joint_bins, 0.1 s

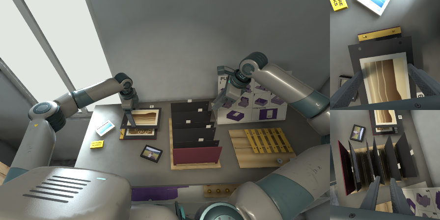R joints 104 75 -86 111 104 -84 -26, 550 -403 312, 23 28 -93, 89 -45 9, 26. L joints 90 10 -96 68 93 -82 -43, 708 -3 131, 1 -4 -100, 98 -20 2, 114. Torso joints 731. Base. Camera 19 -142 907, 67 -4 -74, -12 -99 -6

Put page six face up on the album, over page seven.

123 131 123 126 120 129 147 51 125 127 127 126 126 131 127 201 128 128 128 128
